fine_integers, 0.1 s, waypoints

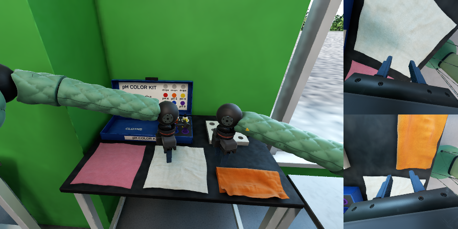R 663 -161 891, 0 0 -100, -96 -27 0, 46. L 661 62 893, 0 0 -100, -95 -30 0, 46. Base. Camera 154 6 1388, 86 7 -50, 8 -100 0
66292,-16122,89066,25011,-18975,49,4561,66074,6241,89288,-25323,18567,-12,4633,0,0,0

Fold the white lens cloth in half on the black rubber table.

67696,-12832,88983,22789,-21658,48,4561,67627,8914,89183,-23276,21119,10,4633,1,2,1
